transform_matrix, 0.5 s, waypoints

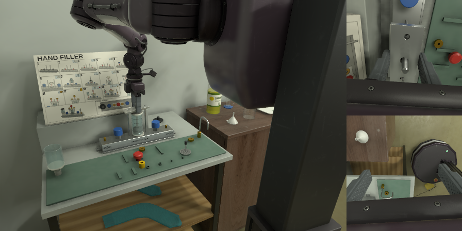R 420 -332 362, -1 0 -100, -96 -26 1, 110. L 557 242 167, 0 0 -100, -99 -17 0, 44. Camera -404 382 531, 88 -28 -39, -31 -95 1
right matrix: 0.263 -0.965 -0.007 0.420 -0.965 -0.263 0.004 -0.332 -0.006 0.006 -1.000 0.362; gripper: 0.110
left matrix: 0.167 -0.986 0.000 0.557 -0.986 -0.167 0.001 0.242 -0.001 0.000 -1.000 0.167; gripper: 0.044

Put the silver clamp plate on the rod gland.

right matrix: 0.263 -0.965 -0.007 0.420 -0.965 -0.263 0.004 -0.332 -0.006 0.006 -1.000 0.363
left matrix: 0.168 -0.986 0.000 0.557 -0.986 -0.168 0.001 0.242 -0.001 0.000 -1.000 0.161; gripper: 0.054
